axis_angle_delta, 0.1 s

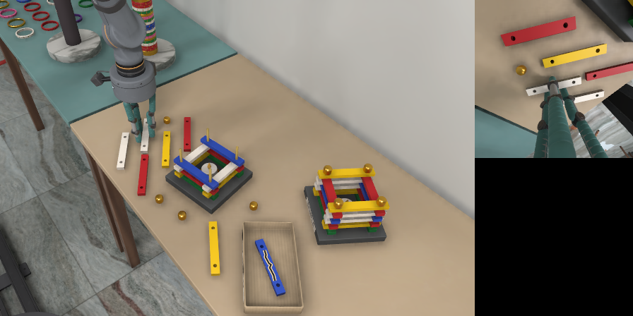R 577 155 16, 1 0 -100, -8 -100 0, 27. Camera 256 -592 760, 45 51 -73, 78 -63 4

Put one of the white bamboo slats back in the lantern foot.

position: 0.1 -0.1 1.7; rotation: 0.00 0.00 -1.00 1.0; gripper: 1.8
